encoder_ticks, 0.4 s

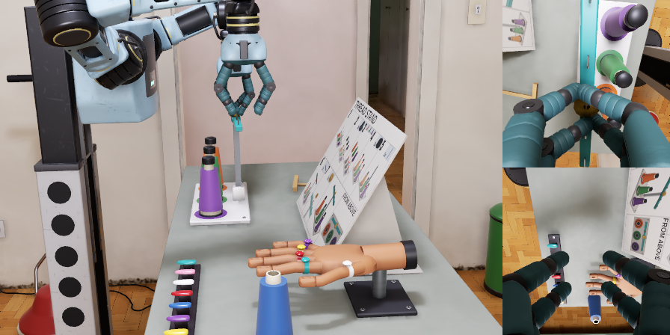R joints 29 114 -14 116 117 -96 20, 338 -419 309, 0 0 -100, 100 -2 0, 32, tips 18 -24 131, 19 24 131, -19 24 131, -19 -24 131. L joints 112 6 -93 103 -69 85 -81, 324 -70 244, 0 0 -100, -100 -6 0, 0, tips 20 -2 127, 19 -10 132, -19 2 126, -19 9 132. Torso joints 674. Base. Camera 307 -1563 510, 3 96 -27, 100 -4 -3
2379,3347,1894,3369,3377,959,2270,32,18,-24,131,19,24,131,-19,24,131,-19,-24,131,3321,2115,989,3222,1265,3010,1129,0,20,-2,127,19,-10,132,-19,2,126,-19,9,132,674,0,0,2048

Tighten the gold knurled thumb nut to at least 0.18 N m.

2379,3347,1894,3369,3377,959,2270,32,19,-24,130,19,25,131,-19,25,131,-19,-24,131,3321,2115,987,3223,1264,3009,1135,31,18,25,131,19,-25,131,-19,-26,131,-19,25,131,674,0,0,2048
